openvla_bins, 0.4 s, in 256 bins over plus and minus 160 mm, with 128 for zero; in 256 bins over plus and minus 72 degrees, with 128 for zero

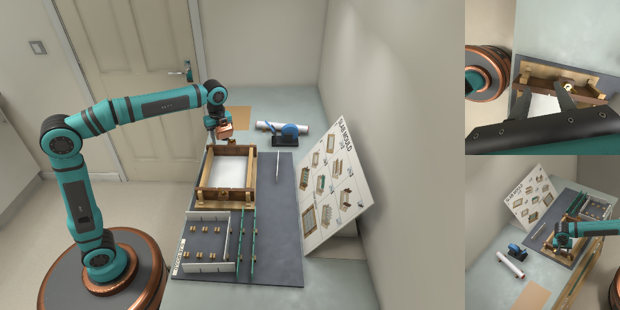R -53 -68 1254, 7 77 63, 94 -27 22, 46. Camera 845, -7 -77 -63

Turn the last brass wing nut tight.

149 122 134 127 119 121 106
